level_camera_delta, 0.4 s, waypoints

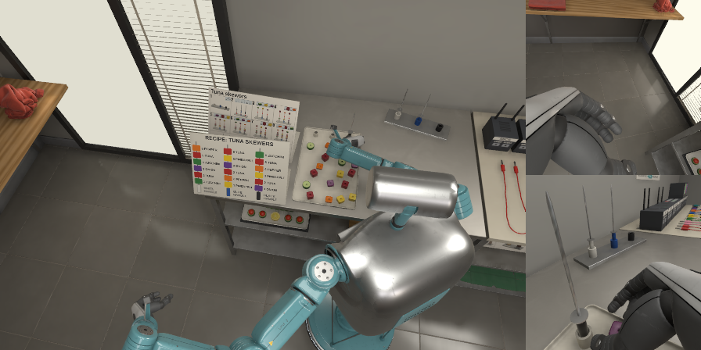R 332 1365 1027, -1 72 69, 100 0 2, 20, tips 15 22 124, 15 72 125, 6 43 74. L -367 1093 257, 41 67 62, 90 -42 -14, 36, tips 15 -21 125, 21 -72 126, 4 -72 125. Base. Camera 1433, -5 85 52, 100 6 0

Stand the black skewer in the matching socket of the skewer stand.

R493500501501501500501t500501500i500500500m500500499 L501500500500500500500t500500500i500500500m501500500
